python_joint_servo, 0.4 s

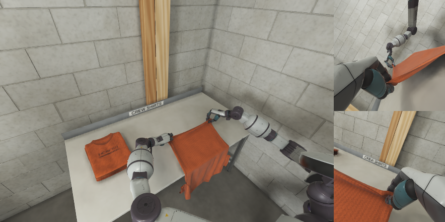R joints 71 47 -29 96 51 -54 25, 883 -304 118, 28 27 -92, 95 8 31, 0, tips 21 49 153, 29 67 155, 6 64 153. L joints 112 42 -96 67 -7 56 56, 880 118 118, 33 -63 -70, 26 78 -57, 0, tips 24 -50 152, 29 -70 155, 6 -64 153. Torso joints 388. Base. Camera 237 571 1004, 66 -44 -61, -54 -84 2
right.servo_j([1.233, 0.822, -0.509, 1.680, 0.895, -0.939, 0.434])
right.gripper.move(0.000)
right.move_thumb(0.021, 0.049, 0.153)
right.move_index(0.029, 0.067, 0.155)
right.move_middle(0.006, 0.064, 0.153)
left.servo_j([1.950, 0.729, -1.682, 1.175, -0.128, 0.977, 0.973])
left.gripper.move(0.000)
left.move_thumb(0.024, -0.050, 0.152)
left.move_index(0.029, -0.070, 0.155)
left.move_middle(0.006, -0.064, 0.153)
torso.move(0.388)
base.move(0.000, 0.000, 0.000)

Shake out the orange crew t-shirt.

right.servo_j([1.319, 0.737, -0.559, 1.534, 0.843, -0.974, 0.406])
right.move_thumb(0.024, 0.073, 0.143)
right.move_index(0.029, 0.050, 0.148)
right.move_middle(0.006, 0.058, 0.150)
left.servo_j([1.936, 0.615, -1.689, 0.957, -0.123, 1.066, 0.952])
left.move_thumb(0.024, -0.070, 0.144)
left.move_index(0.029, -0.051, 0.147)
left.move_middle(0.007, -0.060, 0.151)
torso.move(0.389)
